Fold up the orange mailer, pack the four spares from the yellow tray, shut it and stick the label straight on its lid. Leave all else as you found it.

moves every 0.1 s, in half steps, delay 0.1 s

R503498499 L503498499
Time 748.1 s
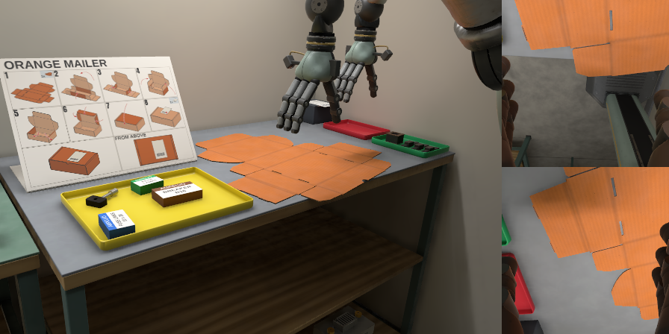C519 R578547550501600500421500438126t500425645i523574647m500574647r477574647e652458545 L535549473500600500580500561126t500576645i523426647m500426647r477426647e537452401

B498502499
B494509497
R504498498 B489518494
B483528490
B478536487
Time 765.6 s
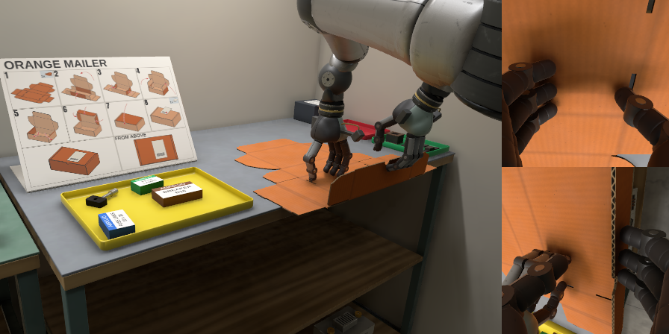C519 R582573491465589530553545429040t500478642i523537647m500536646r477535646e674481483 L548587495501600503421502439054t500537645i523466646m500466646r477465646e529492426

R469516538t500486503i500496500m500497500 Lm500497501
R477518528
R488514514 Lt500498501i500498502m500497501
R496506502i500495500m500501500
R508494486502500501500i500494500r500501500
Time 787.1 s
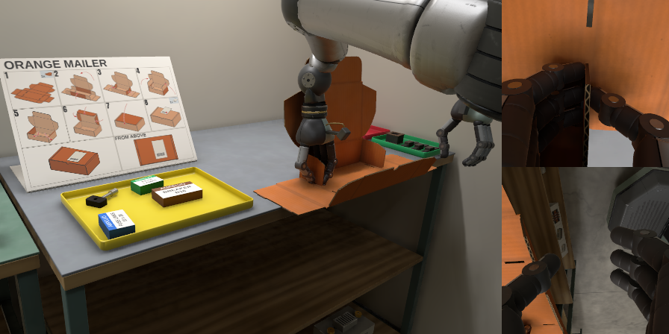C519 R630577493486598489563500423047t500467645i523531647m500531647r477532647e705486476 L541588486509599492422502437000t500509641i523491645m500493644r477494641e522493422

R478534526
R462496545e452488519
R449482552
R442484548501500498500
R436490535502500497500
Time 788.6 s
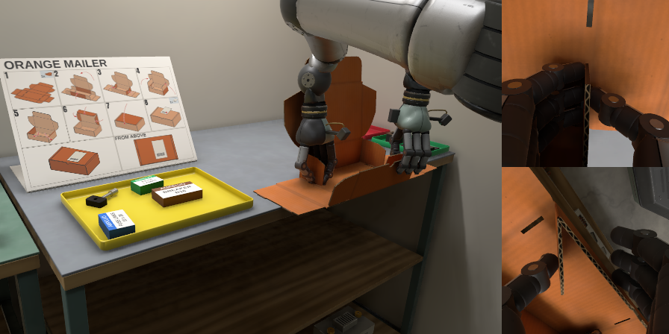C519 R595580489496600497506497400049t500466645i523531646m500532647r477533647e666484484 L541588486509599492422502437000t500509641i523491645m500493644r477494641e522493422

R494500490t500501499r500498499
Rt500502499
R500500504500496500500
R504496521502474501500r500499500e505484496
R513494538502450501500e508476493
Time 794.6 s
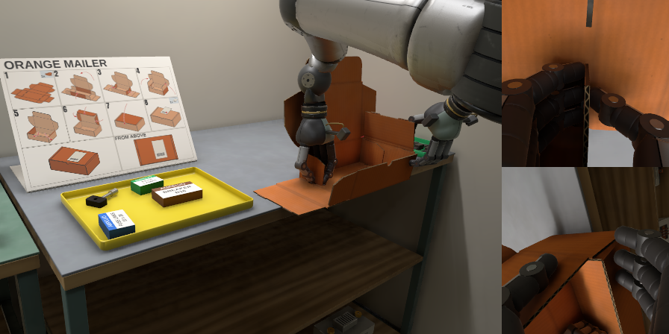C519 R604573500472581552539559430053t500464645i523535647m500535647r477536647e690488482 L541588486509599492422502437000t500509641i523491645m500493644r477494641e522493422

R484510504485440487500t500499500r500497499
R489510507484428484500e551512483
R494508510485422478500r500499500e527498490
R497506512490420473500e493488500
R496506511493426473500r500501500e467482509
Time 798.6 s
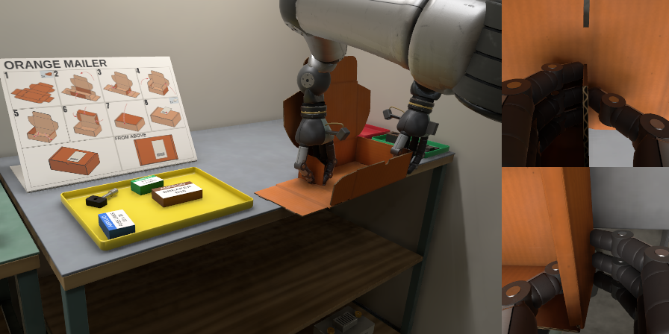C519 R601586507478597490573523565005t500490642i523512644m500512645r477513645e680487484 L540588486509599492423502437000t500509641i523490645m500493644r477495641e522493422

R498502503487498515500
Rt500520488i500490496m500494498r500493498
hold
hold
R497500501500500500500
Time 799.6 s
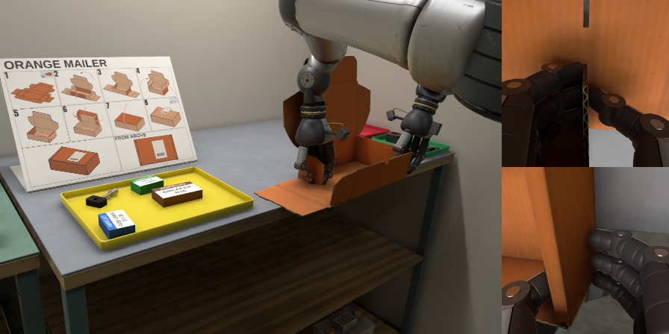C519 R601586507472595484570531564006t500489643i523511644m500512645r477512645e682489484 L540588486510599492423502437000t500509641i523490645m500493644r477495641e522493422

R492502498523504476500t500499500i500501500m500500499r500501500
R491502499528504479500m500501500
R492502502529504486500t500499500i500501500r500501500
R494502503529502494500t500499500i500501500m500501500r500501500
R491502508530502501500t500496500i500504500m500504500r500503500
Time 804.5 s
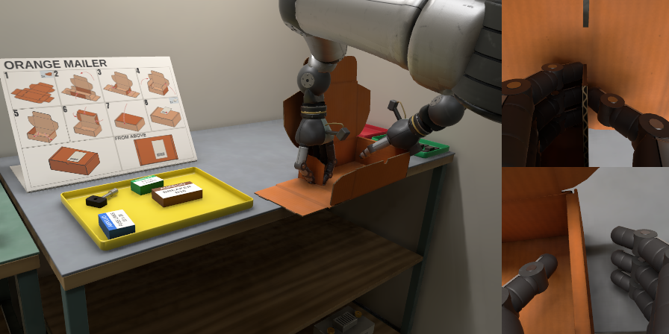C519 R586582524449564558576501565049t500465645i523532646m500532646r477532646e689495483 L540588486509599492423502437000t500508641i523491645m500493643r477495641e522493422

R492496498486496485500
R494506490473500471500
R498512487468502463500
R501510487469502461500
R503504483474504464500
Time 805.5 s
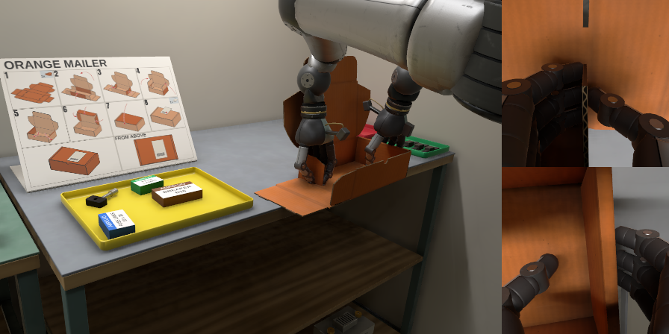C519 R589586516493595529575485565051t500465645i523533646m500534646r477533646e659484484 L540588486509599492423502437000t500508641i523491645m500493643r477495641e522493422

R501530503 L503526488500498504500t500497499i500502500m500501500r500501500
R499526502 L501514487507496508500t500501500i500499500m500499500r500500501
Rt500498501 L500500488511496509500r500499500
Rt500496502 L501488491513496510500r500501499
Rt500494503 L505478496515500511500
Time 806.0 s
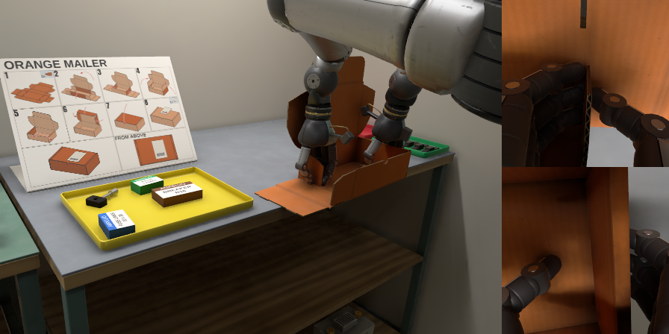C519 R588588516492596528574487566048t500468643i523534646m500534646r477533646e659485484 L540586484500600503424502434002t500511642i523490645m500492644r477492643e516491418

L507470500517508510500t500502499i500497500m500497500r500500498
Rt500493503 L511470504518518508500t500508501i500491501m500491501r500493500
Rt500492503 L518472506518530508500t500516502i500486501m500486502r500484503
Rt500492503 L528480504516546509500t500520503i500487501m500486502r500484504
Rt500491503 L532486505513558514500t500513503i500496501m500495502r500493504
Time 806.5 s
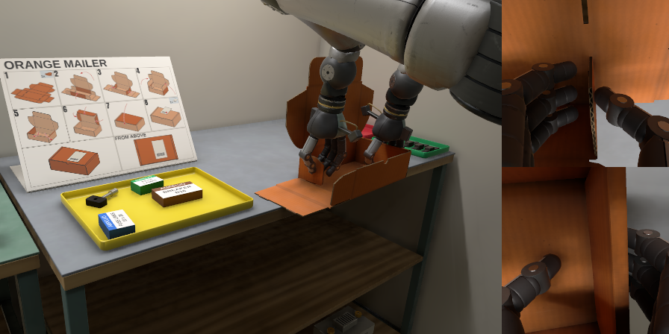C519 R588587516492596528575487565049t500468644i523534646m500534646r477533646e659485484 L544579485495598519411504454025t500523643i523479646m500480645r477481644e512484414

Rt500490503 L535492504510566519500t500512502i500497501m500496501r500495502e515474502
L534496506508570523500t500511501i500495501m500494501r500494501e524474507
Rt500489503 L528502507502574529500t500512499i500491500m500491500r500491500e536476514
L519508511497576533500t500511499i500491500m500490500r500490500e545478519
Rt500489502 L507510516494574534500t500508499e543482518
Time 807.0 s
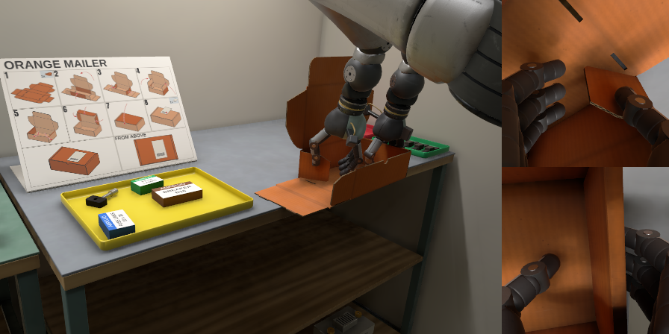C519 R588587516492596528575487565050t500466645i523534646m500534646r477533646e659485484 L552579488487595529406478527055t500542645i523469647m500469646r477469646e520477416

Rt500489502 L496508519493572533500t500504499e539486516
Rt500488502 L488508521491568532500t500501500e537486512
L484506521489560526500t500498500
L490504513494534515500t500497500
R501526498t500488502 Lt500497500
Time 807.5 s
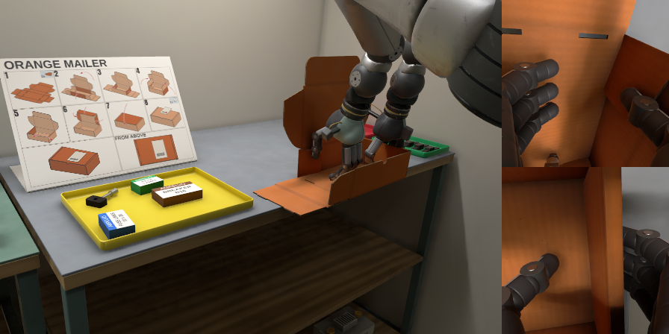C519 R588587516491596528575487565051t500466645i523534646m500534646r477533646e659485484 L550581492480593531436464567056t500541644i523468647m500467646r477467646e528474419

Lt500497501
Rt500487502 L498498487496500495500t500501501i500495500m500496500r500496500
L497488457487502483500
L490476430479502472500i500496500
Rt500487502 L466470423477502468500
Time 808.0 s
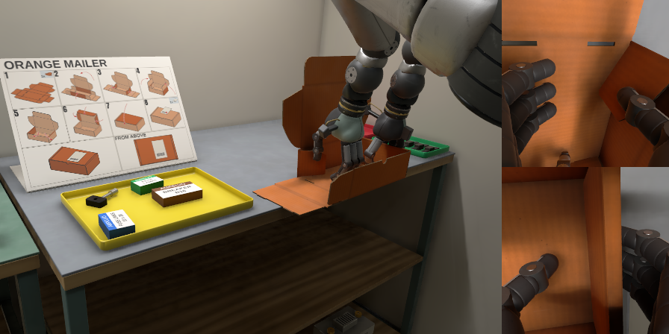C519 R588587516491596528575488565051t500465645i523534646m500534646r477533646e659485484 L550578484491597524433477571059t500540645i523464647m500464646r477464646e520472414

L456462424479504469500t500501500
L475444423486502476500t500499500e431470423
L508440419493502484500t500498500e453462429
Rt500487502 L536458410496502491500e468474444
Re475506499 L552484403496500495500e476486461
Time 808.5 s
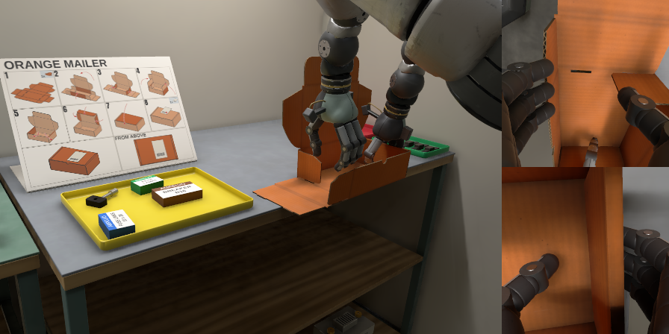C519 R588587516491596528575487565051t500466645i523534646m500534646r477533646e659485484 L551565458511598514433497574059t500539645i523463647m500463646r477463646e503465394

L554496402495500497500e485490473
L551506412e491494483
L538528434497500498500e495510501
L523552460e496526519
L510574483e498540531
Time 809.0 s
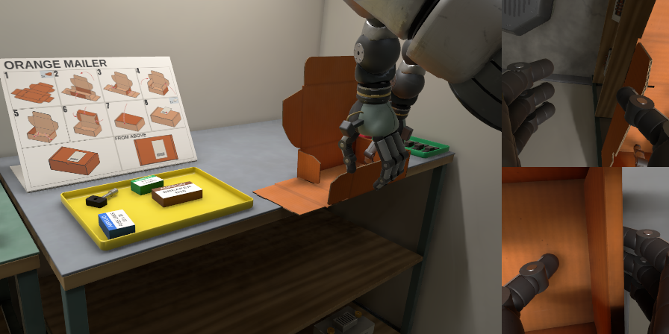C519 R588587516491596528575487565051t500466645i523534646m500534646r477533646e659485484 L562573440512599512433499574058t500539645i523463647m500463646r477463646e501466392

Rt500487501 L495574504
L473542531
L458510549
L460494562
Rt500488502 L474494566e517498519
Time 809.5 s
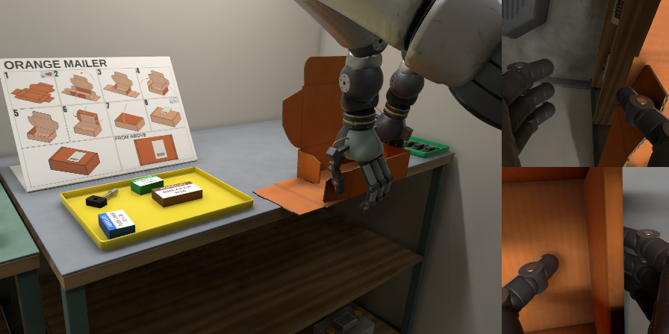C519 R588587516492596528575487565051t500466644i523534646m500534646r477533646e659485484 L554580450512599512433500574058t500538645i523463647m500463646r477463646e499473396

L494496570498500503500
L515496573494500506500
L537496563493500508500
L551496548495500509500t500501499
L559496530495500509500
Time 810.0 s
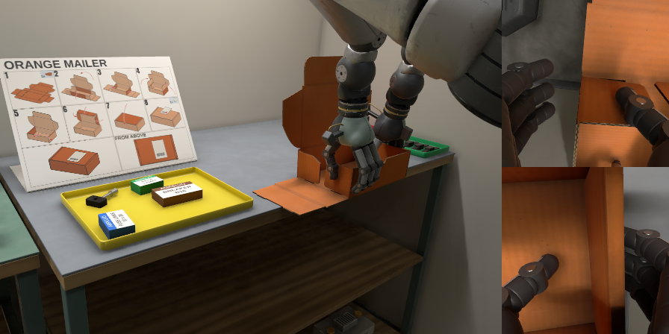C519 R588587516491596528575487565051t500466644i523534646m500534646r477533646e659484484 L559579467507600507433500574057t500538645i523463647m500463646r477463646e513472410

L559496513495500509500
Rt500488503 L556498500494500506500
L544500491495500504500
L523502492t500499500
hold
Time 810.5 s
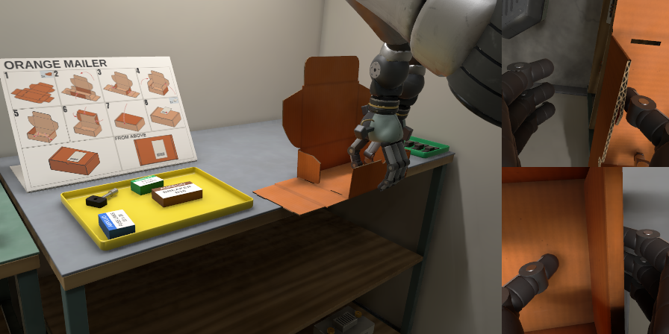C519 R588587516491596528575487565051t500466644i523534646m500534646r477533646e659484484 L572579467502600502433500574060t500541644i523463647m500463646r477463646e525472417

L500500500
L493498500t500497501
L469494505t500496501
L447490508501502498500e473488480
L437492498502500497500t500497500
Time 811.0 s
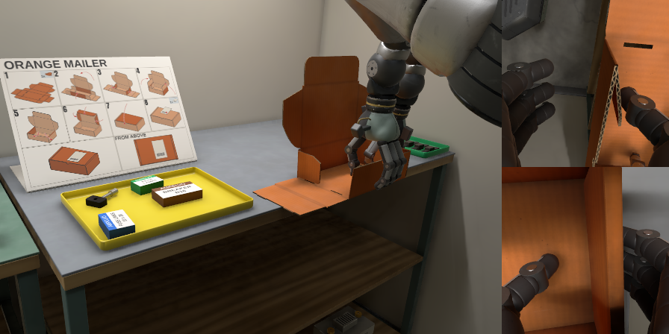C519 R588587516491596528575488565051t500466645i523534646m500534646r477533646e659484484 L566577469503600503433500574058t500539645i523463647m500463646r477463646e522471415

L438496480506500494500
L444500461507500492500t500500499
L457502454504500493500t500501500
L478502471502500497500
Rt500488502 L493500492
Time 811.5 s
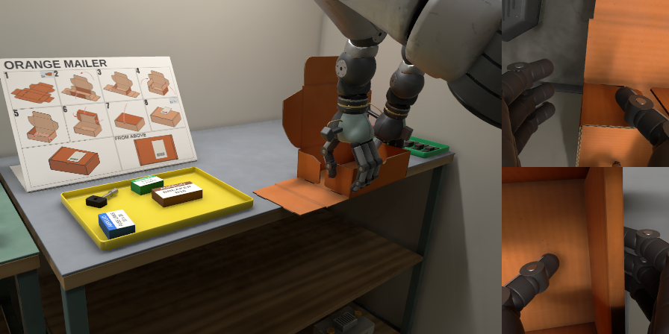C519 R588587516492596528575487565050t500466645i523534646m500534646r477533646e659484484 L554577460508599507433500574058t500538645i523463647m500463646r477463646e508471404

hold
hold
hold
hold
L497500501
L496500502
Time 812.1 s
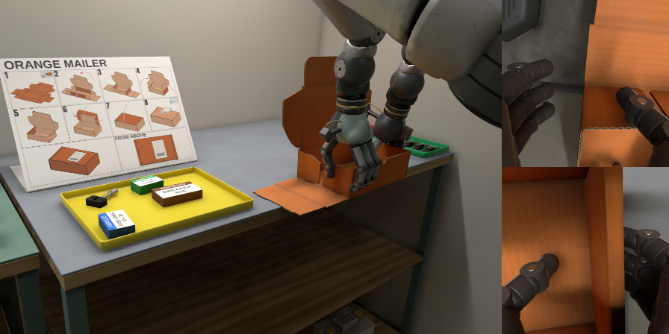C519 R588587516491596528575487565050t500466645i523534646m500534646r477533646e659484484 L554577460507599507433500574058t500539645i523463647m500463646r477463646e507471404

hold
hold
L466498487511500488500
L434496474525498477500e400518396
L421496466528498472500
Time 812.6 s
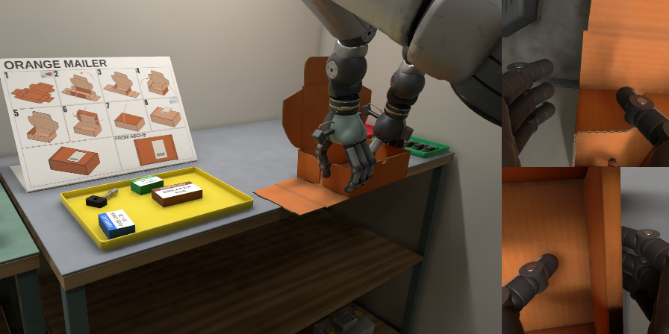C519 R588587516491596528575488565051t500465645i523534646m500534646r477533646e659484484 L547576458515598516432498574058t500539645i523463647m500463646r477463646e497472393

L428496468527498474500e407550370
L457498482516498484500e443542414
hold
hold
Rt500487501
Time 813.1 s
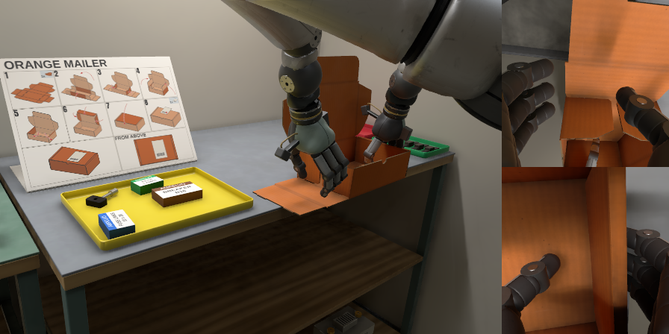C519 R588587516492596528575487565050t500466645i523534646m500534646r477533646e659484484 L537575454526592529431497573058t500539645i523463647m500463646r477463646e484479374

Rt500487501
hold
L500500493497484494500t500499500
L497498482489456480500
L496498475483436469500t500498500i500501500m500501500r500501500
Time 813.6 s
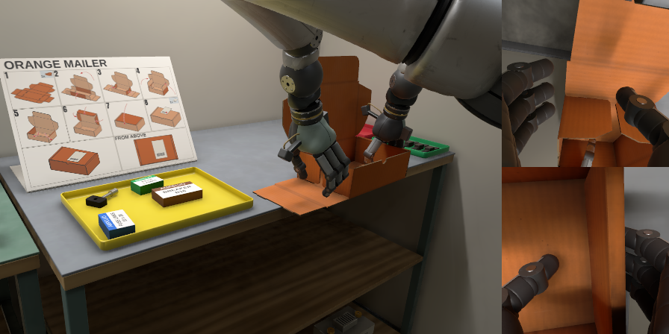C519 R588587516491596528575487565051t500466644i523534646m500534646r477533646e659484484 L537575452528591529421505561058t500538645i523463647m500463646r477463646e483481371

L495498472480430467500t500495499i500503500m500503500r500503500
Rt500488503 L496498470481430466500t500499500i500501500m500500501r500500501e482528451
L498498471481430466500t500496499i500503499m500502500r500502500e483524446
L497500473480430467500t500501500i500501500m500501500e484526447
L496504475480432467500e488530449
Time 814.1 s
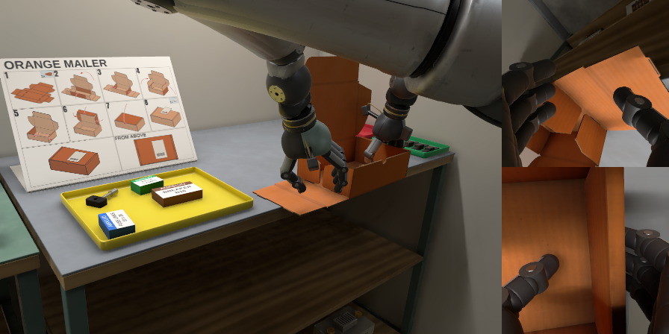C519 R588587516492596528575487565050t500466644i523534646m500534646r477533646e659484484 L536575444536586535408540497053t500535645i523466646m500465647r477465646e478489356

Rt500487503 L497510477481434468500t500500501m500501500e490528450
L498516480482438471500m500501500
L496534486482448476500t500499500i500501500
L495558497485460482500t500495499i500503500m500502500r500502500
L492562514489474487500t500499500i500501500m500501500r500501500
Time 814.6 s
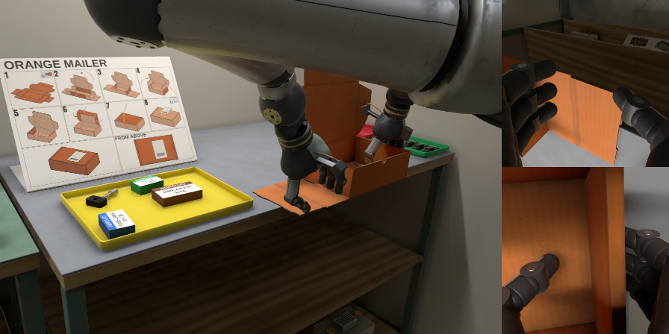C519 R588587516492595528575487565050t500466645i523534646m500534646r477533646e659485484 L534583440538583541436555446051t500535645i523466647m500466647r477466646e476497348

L493544533493486492500
L493522549495492497500
Rt500486502 L492506558t500501500e508492558
L498480547506510506500t500504500i500497500m500497500r500497500e508480539
L511446525515530513500t500506500i500495500m500495500r500496500e505468512
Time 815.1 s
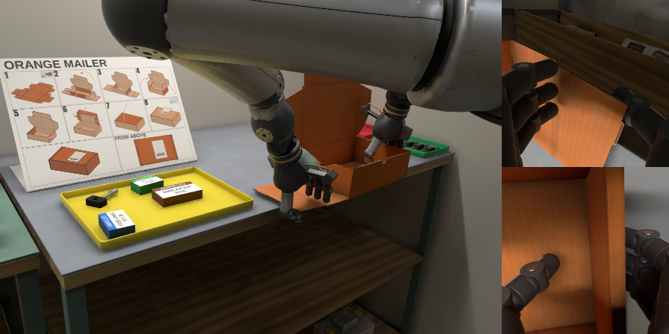C519 R588587516492596528575487565050t500466645i523534646m500534646r477533646e659484484 L532587451539583540440556443051t500535645i523467647m500466647r477466646e477497360

L524426502524546523500t500507500e505462496
L533426491533558531500m500497500
L532440488537566535500t500504499
L529452489537568540500
Rt500486502 L527464490538570543500t500500499e505474496
